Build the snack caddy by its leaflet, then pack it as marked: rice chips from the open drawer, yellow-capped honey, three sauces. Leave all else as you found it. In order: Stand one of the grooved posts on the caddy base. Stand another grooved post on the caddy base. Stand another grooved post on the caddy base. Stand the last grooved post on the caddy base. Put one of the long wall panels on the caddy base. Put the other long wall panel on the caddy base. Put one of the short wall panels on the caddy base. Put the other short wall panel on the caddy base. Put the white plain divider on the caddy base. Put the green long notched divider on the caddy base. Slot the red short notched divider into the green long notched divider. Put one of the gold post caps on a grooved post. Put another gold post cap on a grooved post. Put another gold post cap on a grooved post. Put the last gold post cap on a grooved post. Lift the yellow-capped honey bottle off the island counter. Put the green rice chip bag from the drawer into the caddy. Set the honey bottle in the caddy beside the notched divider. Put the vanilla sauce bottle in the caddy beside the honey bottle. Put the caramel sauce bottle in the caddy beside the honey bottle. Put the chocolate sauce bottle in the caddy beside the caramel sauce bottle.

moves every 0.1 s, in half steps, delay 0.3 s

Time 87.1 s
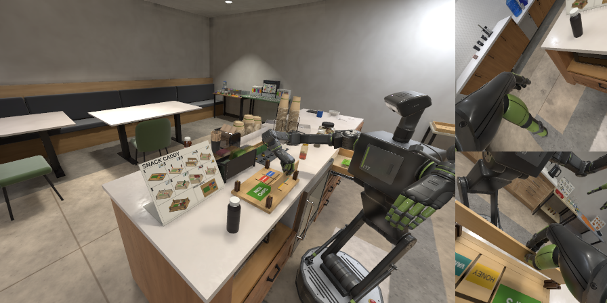C526 R586636476508599494577490438001t515539625i524555626m506555626r490543556l478541551e610610542 L633597357500600500595500533096t515512623i521394624m504394625r487393622l472396602e714581327

R502506501
hold
R502502501
R502504501
R502508501
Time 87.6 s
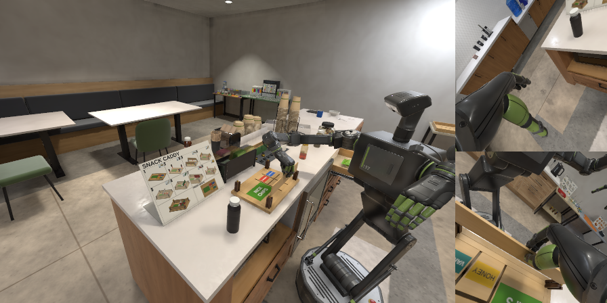C526 R586638476507600494578491438001t515539625i524555626m506555626r490543556l478541551e611610542 L633597357500600500595500533096t515512623i521394624m504394625r487393622l472396602e714581327

R502510501
R502510501
R501508502
R501504502
R502500501
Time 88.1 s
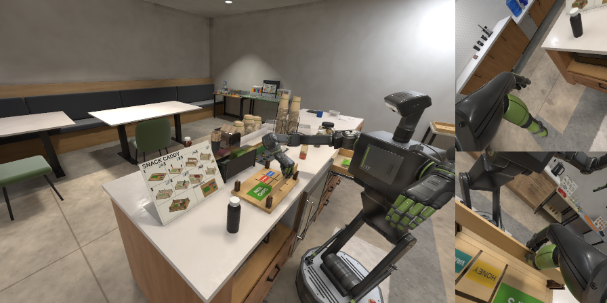C526 R586641476507600494578491438001t515539625i524555626m506555626r490543556l478541551e611612542 L633597357500600500595500533096t515512623i521394624m504394625r487393622l472396602e714581327

hold
hold
R502508501
R502520501
R501530502
R501536502t502516494m499492495l500501500
